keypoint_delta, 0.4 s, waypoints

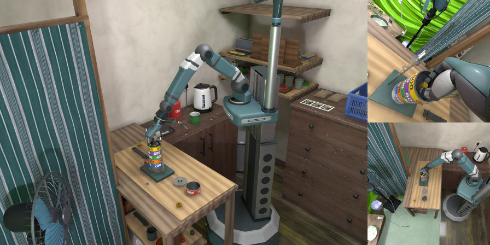R -215 919 1495, 2 100 10, -84 7 -54, 10, tips 15 28 124, 16 61 126, 7 45 63. Base. Camera 1116, -2 46 89, 100 5 0

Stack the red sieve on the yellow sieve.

R504476501504500502496501497t500501500i499503500m500500508 B500500500
